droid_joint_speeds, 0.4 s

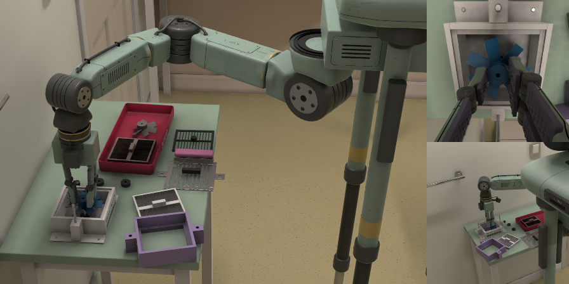R joints 35 93 -86 102 93 -93 -23, 713 141 798, 1 0 -100, -100 -1 -1, 24. Torso joints 581. Base. Camera 328 1284 1690, 8 -84 -54, -100 -9 0

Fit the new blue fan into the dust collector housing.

[0.00, 0.00, 0.01, -0.01, 0.00, -0.01, -0.01, 0.86, 0.000, 0.000, 0.000, 0.000]
